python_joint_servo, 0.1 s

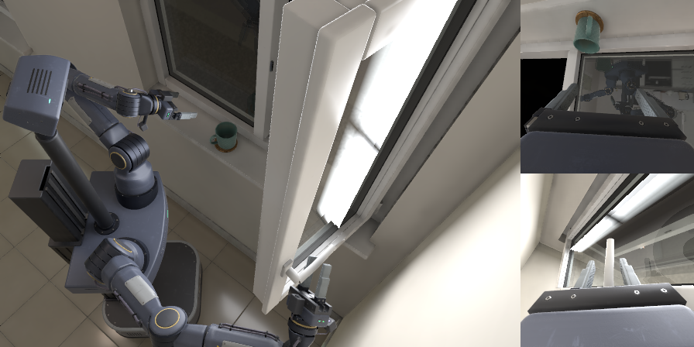R joints 38 55 56 33 -121 -82 40, 636 -325 1437, 25 80 55, -39 60 -69, 46. L joints -29 -46 7 138 -65 78 71, 258 336 1245, 67 49 -55, -60 80 -1, 109. Torso joints 590. Camera 453 -619 2298, 5 53 -84, 100 -3 5
right.servo_j([0.659, 0.958, 0.975, 0.575, -2.120, -1.433, 0.693])
right.gripper.move(0.046)
left.servo_j([-0.505, -0.806, 0.125, 2.413, -1.127, 1.358, 1.247])
left.gripper.move(0.109)
torso.move(0.590)

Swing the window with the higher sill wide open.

right.servo_j([0.835, 0.888, 1.002, 0.770, -2.061, -1.341, 0.542])
left.servo_j([-0.505, -0.804, 0.124, 2.411, -1.127, 1.358, 1.247])
